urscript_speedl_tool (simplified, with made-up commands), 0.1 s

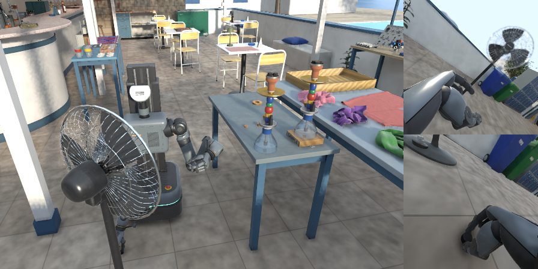R -538 1473 1276, 8 100 -3, -47 1 -88, 8, tips 16 28 123, 25 62 125, 6 44 68, -13 40 60. L -77 855 1308, -94 17 -30, -30 0 95, 28, tips 16 -16 124, 26 -77 125, 6 -43 75, -13 -40 67. Base. Camera 1492, -1 45 89, 100 1 0

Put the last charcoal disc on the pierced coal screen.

right: speedl(in_tool([0.002, 0.000, -0.058, 0.00, 0.00, 0.00]), a=5)
right: rq_move(255)
right: set_thumb([0.000, 0.000, 0.000])
right: set_index([0.000, 0.000, 0.000])
right: set_middle([0.000, 0.000, 0.000])
right: set_ring([0.000, 0.000, 0.000])
left: speedl(in_tool([0.000, 0.000, 0.000, 0.00, 0.00, 0.00]), a=5)
left: rq_move(181)
left: set_thumb([0.000, 0.000, 0.000])
left: set_index([0.000, 0.000, 0.000])
left: set_middle([0.000, 0.000, 0.000])
left: set_ring([0.000, 0.000, 0.000])
set_base([0.000, 0.000, 0.00])
